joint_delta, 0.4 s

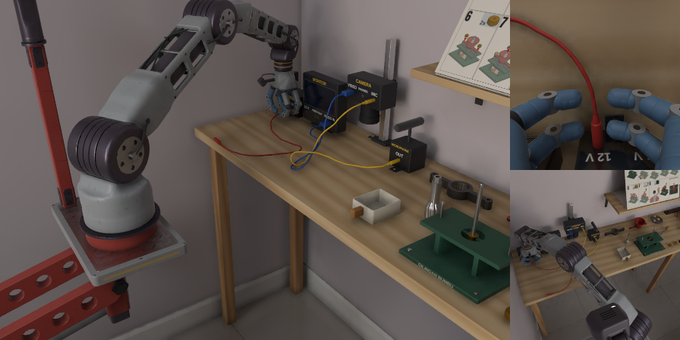R joints -26 58 56 0 67 -62, 975 325 18, -1 -1 -100, 3 100 -1, 23, tips 19 -20 131, 18 20 131, -18 19 131, -18 -20 131. Torso joints 313. Base. Camera 38 -1042 655, 46 77 -45, 85 -53 -3

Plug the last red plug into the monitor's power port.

R492350764497241454499t500500500i500500500m500500500r500500500 B500500500
